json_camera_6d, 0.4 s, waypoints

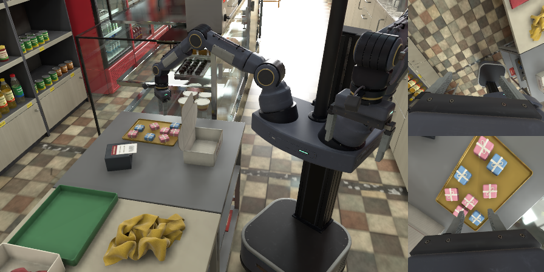R -216 -131 1767, -1 91 42, -46 -38 80, 54. L 347 21 781, 3 84 54, -70 -37 61, 110. Base. Camera 1661, -3 -84 -54
{"right": {"position": [-0.216, -0.131, 1.767], "rotation": [-0.888, 0.184, -0.421, -0.459, -0.382, 0.802], "gripper": 0.054}, "left": {"position": [0.347, 0.021, 0.781], "rotation": [-0.715, 0.399, -0.574, -0.699, -0.372, 0.612], "gripper": 0.110}, "base": [0.000, 0.000, 0.000]}

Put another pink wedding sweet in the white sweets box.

{"right": {"position": [-0.269, -0.103, 1.800], "rotation": [-0.882, 0.050, -0.468, -0.433, -0.479, 0.764], "gripper": 0.054}, "left": {"position": [0.347, 0.021, 0.781], "rotation": [-0.715, 0.398, -0.575, -0.699, -0.372, 0.611], "gripper": 0.110}, "base": [0.000, 0.000, 0.000]}
